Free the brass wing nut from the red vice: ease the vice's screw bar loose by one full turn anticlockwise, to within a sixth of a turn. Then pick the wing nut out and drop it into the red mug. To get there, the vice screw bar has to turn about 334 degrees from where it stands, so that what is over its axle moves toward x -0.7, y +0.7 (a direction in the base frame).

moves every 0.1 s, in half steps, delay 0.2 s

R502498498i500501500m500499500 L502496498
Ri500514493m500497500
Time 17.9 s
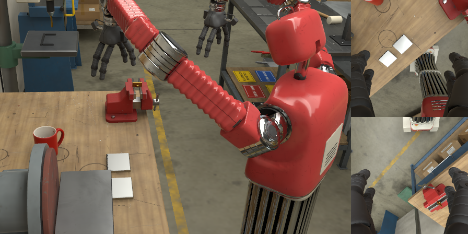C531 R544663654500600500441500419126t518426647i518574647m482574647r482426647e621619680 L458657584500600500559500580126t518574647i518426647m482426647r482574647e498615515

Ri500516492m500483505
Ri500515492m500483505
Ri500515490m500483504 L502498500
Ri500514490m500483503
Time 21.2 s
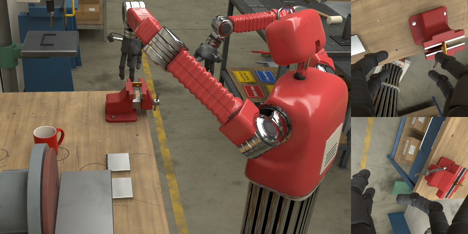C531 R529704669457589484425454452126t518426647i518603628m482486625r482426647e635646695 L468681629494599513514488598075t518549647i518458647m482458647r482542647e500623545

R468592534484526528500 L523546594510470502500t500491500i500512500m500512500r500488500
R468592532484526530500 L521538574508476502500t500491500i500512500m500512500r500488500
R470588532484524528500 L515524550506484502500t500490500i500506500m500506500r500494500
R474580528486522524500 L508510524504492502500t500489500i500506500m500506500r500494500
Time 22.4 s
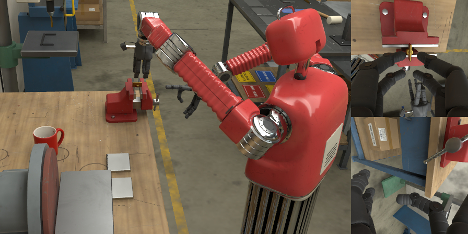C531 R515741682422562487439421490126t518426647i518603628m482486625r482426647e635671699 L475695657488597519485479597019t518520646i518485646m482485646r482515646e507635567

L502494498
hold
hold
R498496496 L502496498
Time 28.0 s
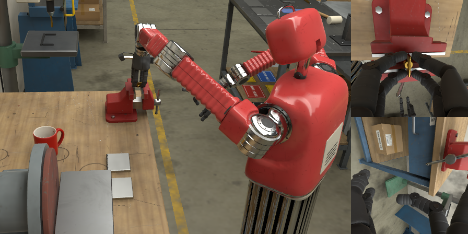C531 R533739675422562488439421491126t518426647i518603629m482486625r482426647e650666698 L472707659488597519484479596004t518509647i518490647m482490647r482510647e506642570

Lt500495498i500507497m500508497r500493497
Lt500486492i500522488m500522488r500479488
Lt500477485i500534477m500534477r500466477
L502494500t500475483i500537473m500537473r500464474
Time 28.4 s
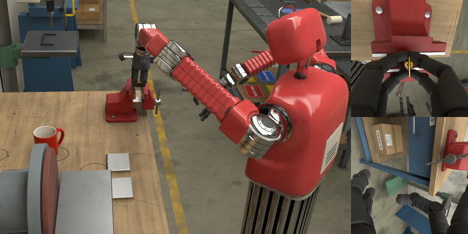C531 R533739675422562488439421490126t518426647i518603629m482486625r482426647e650666698 L472707659488597519484479596000t518507647i518491647m482492647r482508647e506642570

L502474498t500476484i500536474m500536474r500465475
L502454498t500476485i500536475r500465476
L500438498
L502434500
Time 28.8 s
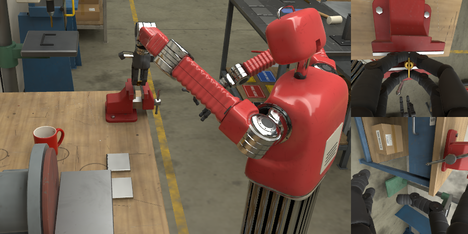C531 R533739675422562488439421491126t518426647i518603629m482486625r482426647e650666698 L472703659488597519484479596000t518505645i518492646m482493646r482506645e506640570

L502454500
hold
hold
hold
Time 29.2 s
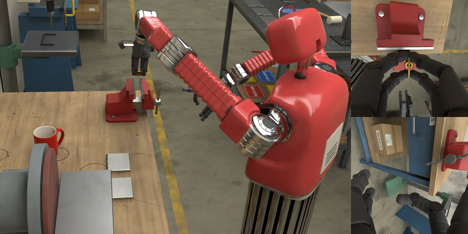C531 R533739675422562488439421491126t518426647i518603629m482486625r482426647e650665698 L472695659488597519484479596000t518505645i518492646m482493646r482506646e508638571

L486498482498502502500
L468498460498502504500
L445500437498502504500
L435502425498504504500
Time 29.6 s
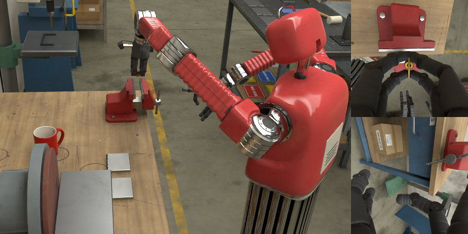C531 R533739675422562488439421491126t518426647i518603629m482486625r482426647e650666698 L469695656487597519485480597000t518505645i518492646m482493646r482506646e506637568

L431502421496506506500
L429502419496504506500
L427502417496504506500
L427502415496504506500
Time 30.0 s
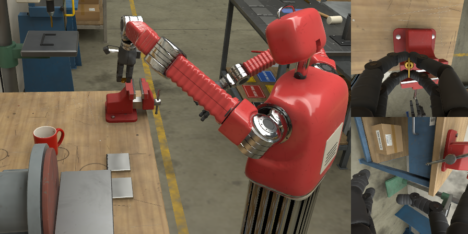C531 R533739675422562488439421491126t518426647i518603629m482486625r482426647e650665698 L455696640484597517489481598000t518505645i518492646m482493646r482506646e498634555

L429502417496506506500
L429502419496504506500e465522438
L427504419496504506500e469524440
L427504417496504506500
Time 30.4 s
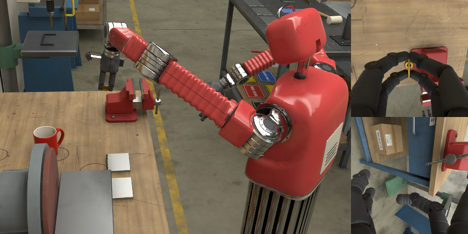C531 R533739675422561488439421491126t518426647i518603629m482486625r482426647e650666698 L440697623480597515493483598000t518505645i518492646m482493646r482506646e491636542

L429500419496504506500
L431500417496504506500
L429504419496506506500
L427504419498504506500
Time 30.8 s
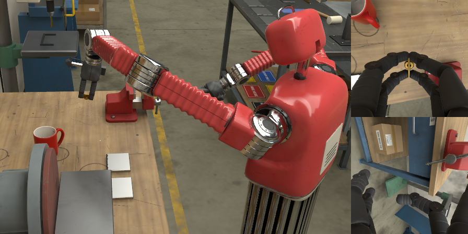C531 R533739675422562488439421491126t518426647i518603629m482486625r482426647e650666698 L427698609477596514496485599000t518505645i518492646m482493646r482506646e487638534

L429504421496504506500
L429502419496504506500
L437510427496504506500
L441520433498504506500
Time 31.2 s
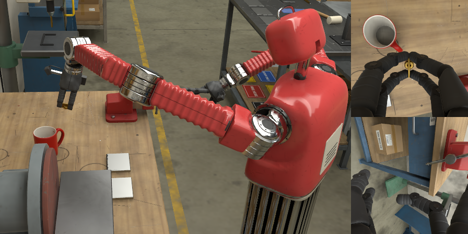C531 R533739675422562488439421491126t518426647i518603629m482486625r482426647e650666698 L410700590474596512500488599000t518505645i518492646m482493646r482506646e483643525

L453534446
L468544462498502504500
L480548476
L490542486
